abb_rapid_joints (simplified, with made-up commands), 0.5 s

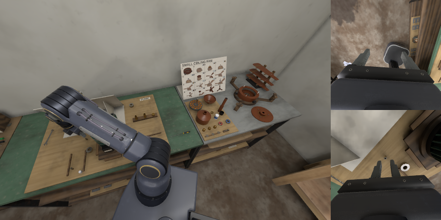R joints -3 60 -26 68 3 52 88, 592 -298 83, -1 0 -100, -98 17 1, 25. L joints -34 32 -77 86 16 73 -26, 436 400 324, 0 -1 -100, 26 -96 1, 92. Torso joints 565. Base. Head -76 52. Camera -8 -74 792, 14 -60 -78, -97 -24 0
T_ROB_R: MoveAbsJ [-2.8,59.6,-25.8,67.6,2.8,52.1,88.2], v10, fine, tool0;
T_ROB_R: g_MoveTo 24.6;
T_ROB_L: MoveAbsJ [-33.8,31.7,-77.3,86.3,16.1,73.4,-25.6], v10, fine, tool0;
T_ROB_L: g_MoveTo 92.1;
Set_torso [564.9];
Set_base [0.0,0.0,0.0];
Set_head [-76.4,51.6];

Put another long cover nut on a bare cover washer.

T_ROB_R: MoveAbsJ [-1.7,61.3,-25.3,67.4,3.1,49.9,87.6], v40, fine, tool0;
T_ROB_L: MoveAbsJ [-33.7,31.7,-77.2,86.3,16.2,73.4,-25.6], v10, fine, tool0;
Set_base [-0.2,0.0,0.0];
